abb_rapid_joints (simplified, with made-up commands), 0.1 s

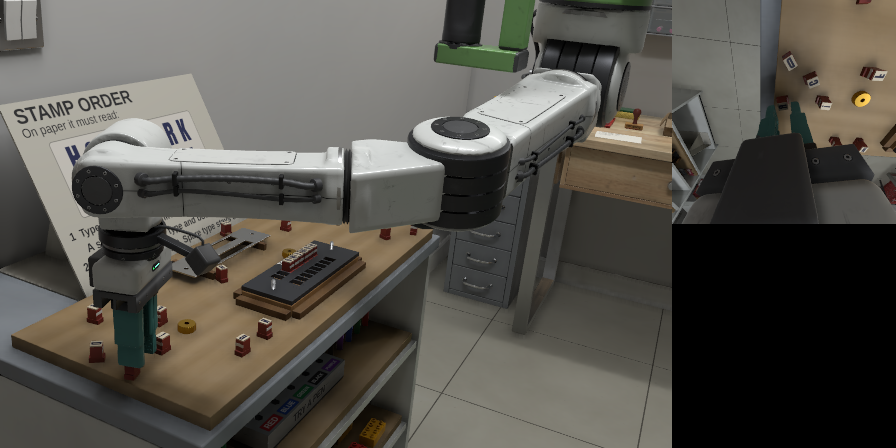R joints -89 81 88 62 -82 -88 9, 683 488 56, 0 0 -100, 30 -95 0, 21. Torso joints 374. Base. Camera 184 1010 487, 42 -84 -35, -88 -47 7
MoveAbsJ [-88.6,81.2,87.9,61.9,-81.5,-87.7,9.3], v10, fine, tool0;
g_MoveTo 20.9;
Set_torso [373.6];
Set_base [0.0,0.0,0.0];

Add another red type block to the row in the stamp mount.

MoveAbsJ [-88.4,80.4,88.1,61.5,-80.9,-87.0,9.5], v80, fine, tool0;
Set_base [0.2,0.0,0.0];
